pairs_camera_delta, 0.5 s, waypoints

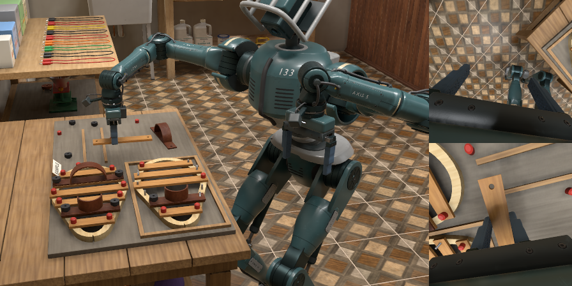R -342 -15 1901, -2 91 41, -23 -40 89, 33. L 220 43 1333, -1 91 41, -69 -30 66, 110. Base. Camera 855, 0 -91 -41

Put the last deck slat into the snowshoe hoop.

R: position x=+106 y=+63 z=-137 rotation rx=-0.1 ry=+0.8 rz=-0.5 grip=-33 | L: position x=+0 y=+0 z=+0 | base forward=+0 left=+0 turn_left=+0.0
